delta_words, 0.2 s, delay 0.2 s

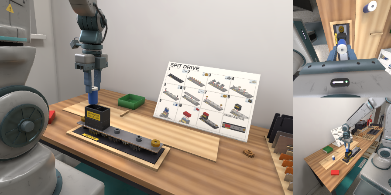R -176 185 596, 1 100 0, 43 0 90, 32. Base. Camera 1220, 3 32 95, 100 -9 0

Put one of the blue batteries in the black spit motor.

R down 7 near 1 tipaway 0 close 10 B500500500
